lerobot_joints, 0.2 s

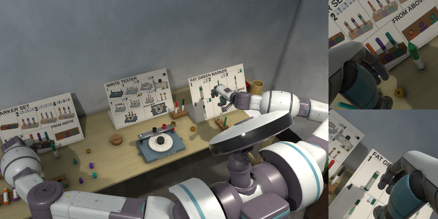R joints 98 77 -81 124 22 -55 70, 731 -371 239, 44 -10 -89, 90 0 44, 38, tips 22 29 154, 34 87 155, 9 88 155. L joints 110 59 -102 50 112 -41 -23, 871 684 104, 0 1 -100, -100 9 0, 36, tips 21 -30 153, 33 -86 154, 9 -86 155. Torso joints 458. Base. Camera -268 465 1309, 66 -32 -67, -43 -90 1
{"right_j1.pos": 98.4, "right_j2.pos": 76.9, "right_j3.pos": -81.2, "right_j4.pos": 124.4, "right_j5.pos": 22.1, "right_j6.pos": -55.1, "right_j7.pos": 69.7, "right_grip.pos": 32, "right_thumb_x.pos": 21.6, "right_thumb_y.pos": 29.0, "right_thumb_z.pos": 153.6, "right_index_x.pos": 33.5, "right_index_y.pos": 87.1, "right_index_z.pos": 154.7, "right_middle_x.pos": 8.9, "right_middle_y.pos": 87.6, "right_middle_z.pos": 154.6, "left_j1.pos": 110.2, "left_j2.pos": 59.1, "left_j3.pos": -101.9, "left_j4.pos": 49.8, "left_j5.pos": 112.1, "left_j6.pos": -40.6, "left_j7.pos": -22.8, "left_grip.pos": 30, "left_thumb_x.pos": 21.1, "left_thumb_y.pos": -30.1, "left_thumb_z.pos": 153.5, "left_index_x.pos": 33.5, "left_index_y.pos": -85.8, "left_index_z.pos": 154.4, "left_middle_x.pos": 9.2, "left_middle_y.pos": -86.2, "left_middle_z.pos": 154.6, "t1.pos": 458.4, "forward.pos": 0.0, "left.pos": 0.0, "turn_left.pos": 0.0}

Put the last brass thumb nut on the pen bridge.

{"right_j1.pos": 98.4, "right_j2.pos": 76.8, "right_j3.pos": -81.2, "right_j4.pos": 124.4, "right_j5.pos": 22.1, "right_j6.pos": -55.2, "right_j7.pos": 69.7, "right_grip.pos": 32, "right_thumb_x.pos": 21.7, "right_thumb_y.pos": 28.7, "right_thumb_z.pos": 153.7, "right_index_x.pos": 33.4, "right_index_y.pos": 87.0, "right_index_z.pos": 154.9, "right_middle_x.pos": 8.8, "right_middle_y.pos": 88.0, "right_middle_z.pos": 154.6, "left_j1.pos": 109.0, "left_j2.pos": 58.5, "left_j3.pos": -101.3, "left_j4.pos": 48.9, "left_j5.pos": 112.5, "left_j6.pos": -40.1, "left_j7.pos": -23.4, "left_grip.pos": 30, "left_thumb_x.pos": 21.6, "left_thumb_y.pos": -30.8, "left_thumb_z.pos": 153.2, "left_index_x.pos": 33.8, "left_index_y.pos": -86.0, "left_index_z.pos": 154.6, "left_middle_x.pos": 9.4, "left_middle_y.pos": -85.8, "left_middle_z.pos": 154.6, "t1.pos": 458.3, "forward.pos": 0.1, "left.pos": 0.0, "turn_left.pos": 0.0}
